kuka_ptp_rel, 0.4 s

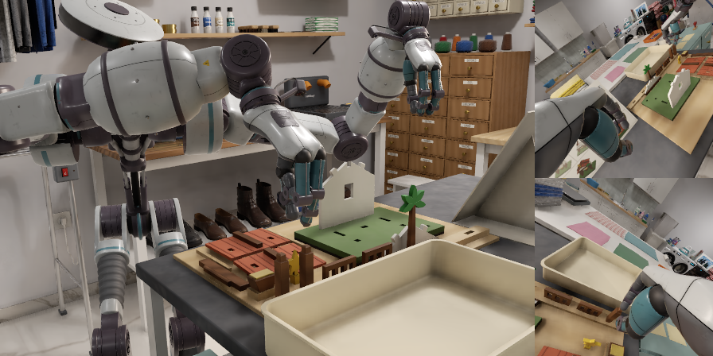R joints 132 6 -82 86 60 -84 67, 793 247 151, 3 0 -100, 97 22 3, 5, tips 22 39 153, 24 74 154, 8 54 92. L joints -1 67 91 110 91 -106 -3, 380 697 248, 1 -2 -100, -100 3 -1, 25, tips 21 -35 154, 30 -80 155, 6 -80 155. Torso joints 290. Camera 1518 12 396, -94 24 -24, 26 97 -3

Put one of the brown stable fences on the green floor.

R: PTP_REL {A1 -1.68, A2 -4.29, A3 -1.60, A4 -4.17, A5 -1.95, A6 2.91, A7 -0.68}
R: GRIP(6.2)
R: SET_thumb({thumb_x -0.2, thumb_y -0.8, thumb_z 1.6})
R: SET_index({index_x 0.2, index_y 3.5, index_z 0.9})
R: SET_middle({middle_x 0.0, middle_y 0.0, middle_z 0.7})
L: PTP_REL {A1 -12.07, A2 -1.07, A3 9.01, A4 -9.49, A5 4.69, A6 1.49, A7 -14.34}
SET_torso({t1 -1.1})
